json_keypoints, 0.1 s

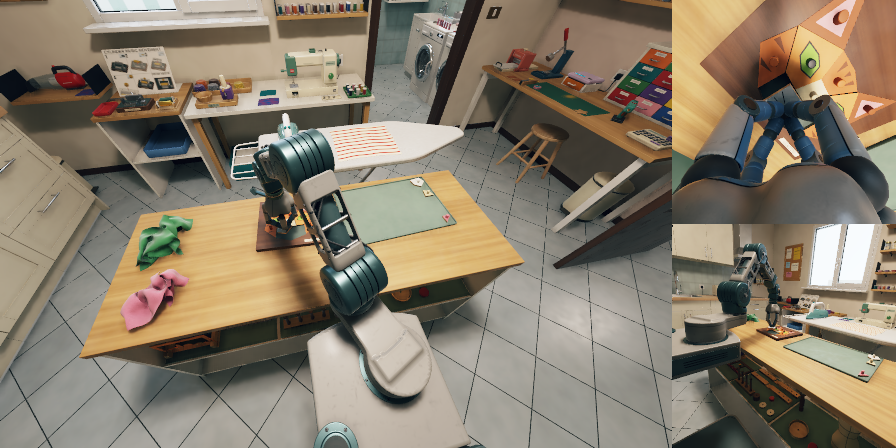R 587 229 73, 0 0 -100, 13 -99 0, 6, tips 0 -13 157, 13 0 157, 0 13 157, -12 0 157. Base. Camera 13 147 752, 61 -13 -78, -21 -98 0
{"arm": {"points": [586.6, 228.9, 192.8, 585.3, 241.8, 72.7, 588.8, 215.6, 72.8], "thumb": [0.0, -12.9, 156.9], "index": [13.3, 0.0, 156.8], "middle": [0.0, 12.6, 157.2], "ring": [-12.2, 0.0, 157.4]}, "base": [0.0, 0.0, 0.000]}

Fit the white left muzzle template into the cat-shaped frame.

{"arm": {"points": [583.8, 234.9, 181.6, 584.0, 245.6, 61.7, 585.0, 225.7, 61.6], "thumb": [0.0, -4.2, 151.8], "index": [-0.4, 0.0, 149.0], "middle": [0.0, -2.2, 149.2], "ring": [3.6, 0.0, 148.5]}, "base": [0.1, 0.0, 0.000]}
